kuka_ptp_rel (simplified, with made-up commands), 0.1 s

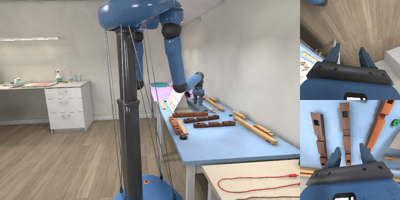R joints -21 12 90 0 -102 29, 485 -65 969, 0 1 -100, 15 99 0, 58. L joints 83 -6 129 0 -111 -58, 120 546 1071, 2 22 -98, -44 88 19, 60. Torso joints 845. Base. Camera -671 -1142 1371, 52 82 -23, 84 -54 -3

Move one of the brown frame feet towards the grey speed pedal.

R: PTP_REL {A1 1.02, A2 0.39, A3 -2.10, A4 0.31, A5 1.63, A6 0.03}
L: PTP_REL {A1 -0.39, A2 -0.31, A3 0.51, A4 -0.19, A5 -0.08, A6 0.29}
